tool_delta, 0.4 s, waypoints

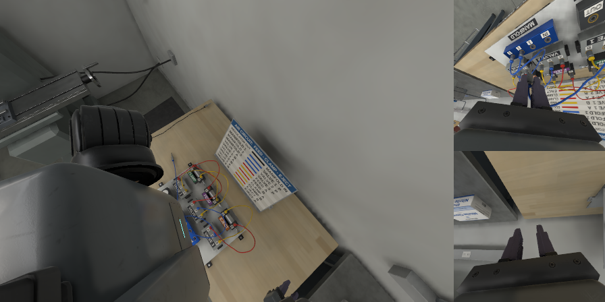R 233 748 -260, 63 73 26, -53 16 83, 31. L -236 786 -42, 57 82 -6, 10 0 99, 12. Base. Head 68 69. Camera 964, 0 93 36, 100 0 0

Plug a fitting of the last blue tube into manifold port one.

R500500500 L527500552500500499488 B500500500 E500500
